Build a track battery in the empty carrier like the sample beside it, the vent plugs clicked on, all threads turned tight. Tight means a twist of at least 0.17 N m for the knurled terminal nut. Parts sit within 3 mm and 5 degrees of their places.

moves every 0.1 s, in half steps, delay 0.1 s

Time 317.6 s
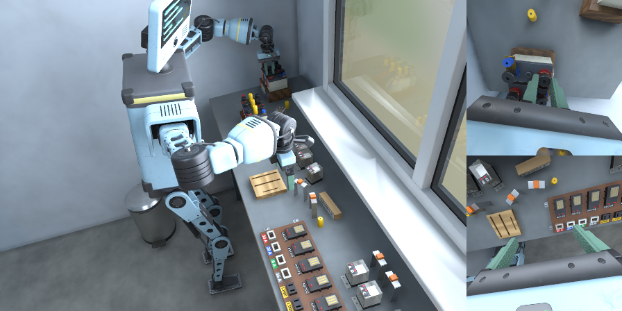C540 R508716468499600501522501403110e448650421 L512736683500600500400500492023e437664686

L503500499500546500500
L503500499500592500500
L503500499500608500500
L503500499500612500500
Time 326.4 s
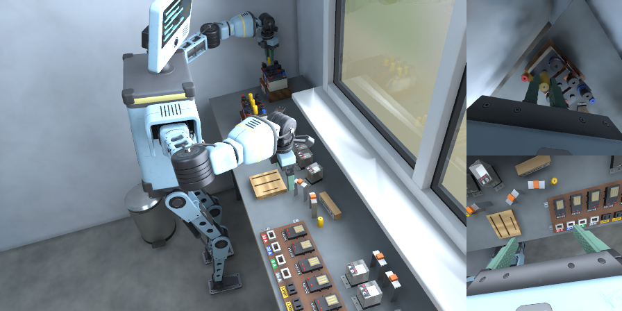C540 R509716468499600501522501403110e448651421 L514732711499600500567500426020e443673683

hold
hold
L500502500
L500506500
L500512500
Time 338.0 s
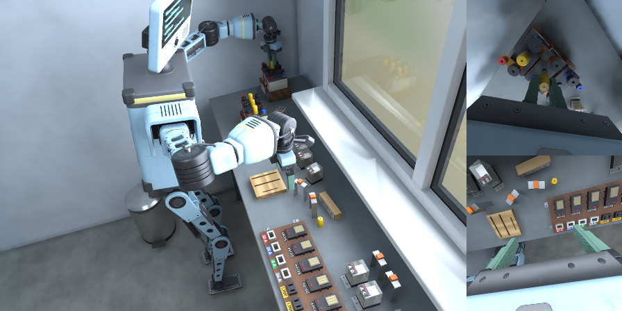C540 R508716468499600501522501403110e448651421 L517732698500600499567499426020e441670684

hold
hold
L500504500
L500506500
L500512500
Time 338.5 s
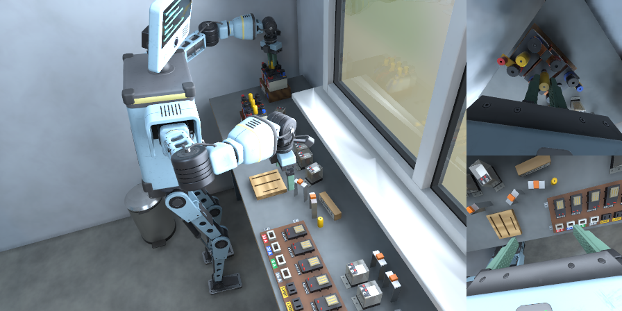C540 R508716468499600501522501403110e448651421 L517733698500600499567499426020e441670684

L500518500
L500520500
L500518500
L498518499
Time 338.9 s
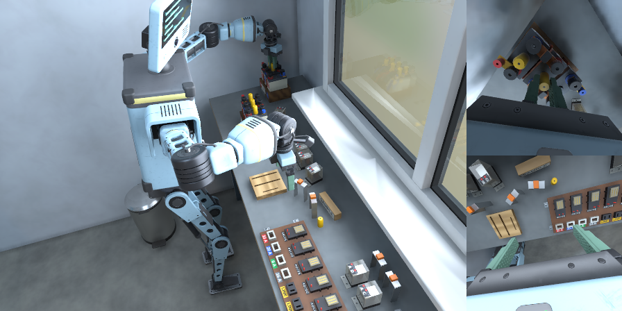C540 R509716468499600501522501403110e448651421 L517737698500600499567499426020e442672684

L498518499
L500518500
L500522500
L500526500502500501500
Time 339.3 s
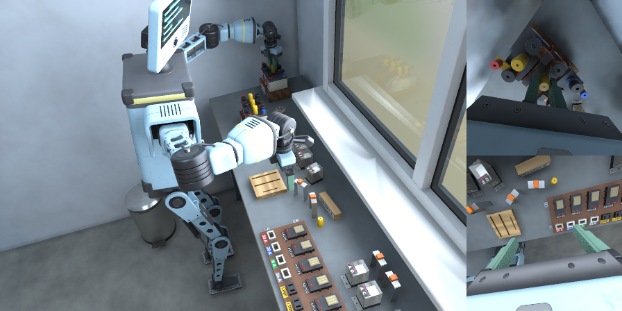C540 R508716468499600501522502403110e448650421 L517738698501600500567499426020e442673684

L500528500
L500528500499500502500
L498526499
hold
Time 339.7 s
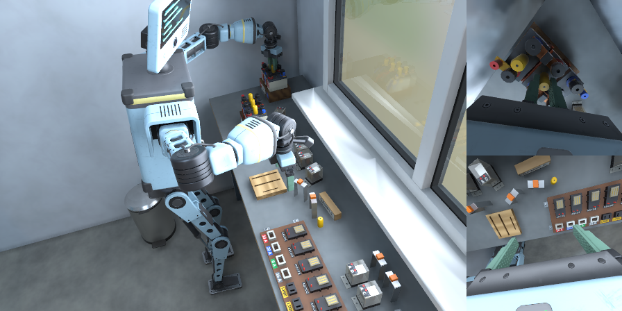C540 R508717468499600501522501403110e448650421 L517738698501600500568500426020e442673684

hold
L498512499
L498500499
L498498499
hold
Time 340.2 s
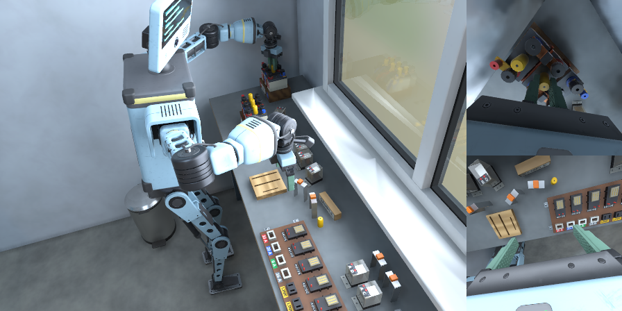C540 R509716468499600501522501403110e448651421 L517738698501600500568500426020e441673684

hold
hold
hold
L498498499499500502510
L498498499499500502509
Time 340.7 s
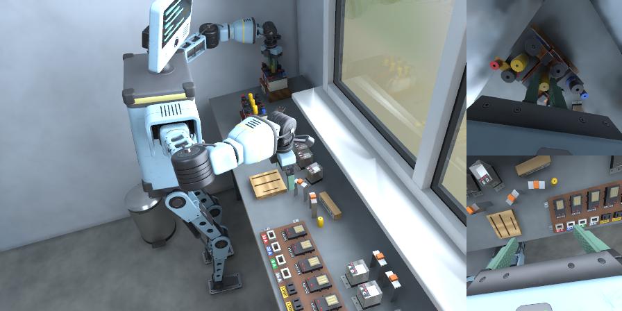C540 R509716468499600501522501403110e448651420 L517738698501600500568500426020e441673684

hold
hold
hold
hold
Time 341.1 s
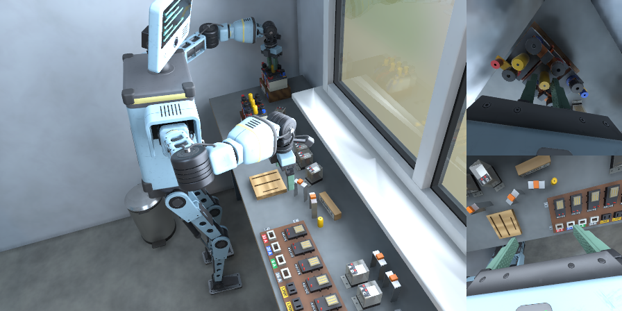C540 R509716468499600501522501403110e448651420 L517738698500600500568500426029e442673684

hold
L500486500
L500468496
L498446478e492466502
L498434455
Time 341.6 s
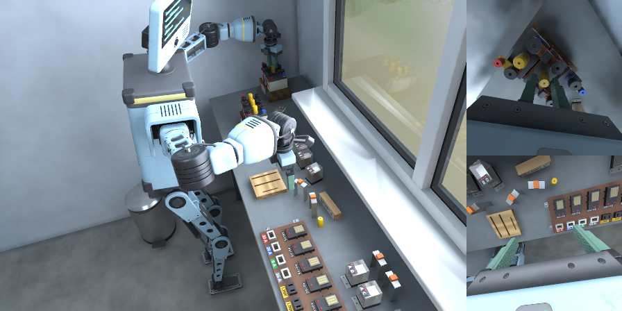C540 R509716468499600501522501403110e448651421 L517733697500600500568500426029e441669684

L499438421
L498458391500498500500
L499476373500492500500
L497488367499486502500
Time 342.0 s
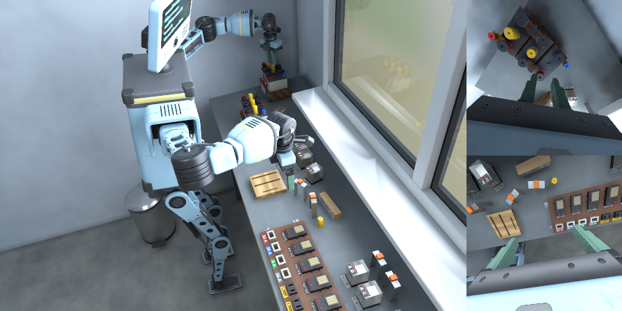C540 R508716468499600501522501403110e448650421 L516721678501600500568500427029e439663684

L498498366499482502500e525482477
L499502364500478500500e530480471
L499506364500474500500e539486464
L497510363497472501500e544490458
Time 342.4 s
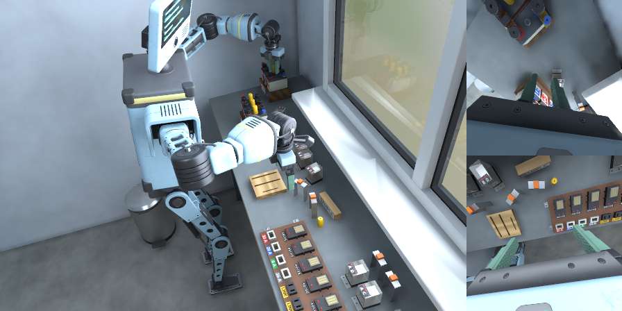C540 R509716468499600501522501403110e448651421 L516721649500600501578500438029e446659678

L497512363497472501500
L497514367500474500500
L498516366500474500500
L500518367498472499500e551496426
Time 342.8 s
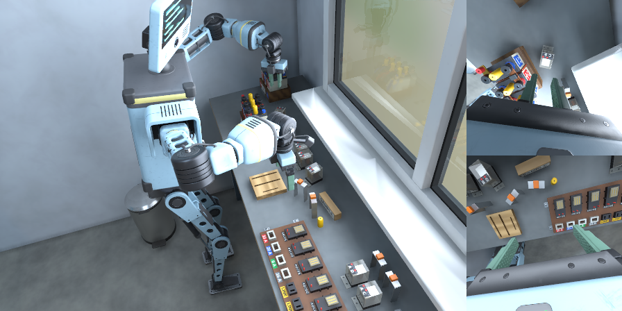C540 R508716468499600501522501403110e448651420 L515724620500600501589501455029e457658666

L500518367498472499500e550496420
L499520368498474499500e548502412
L496528369500474500500e546510407
L499526368498474499500e540512401
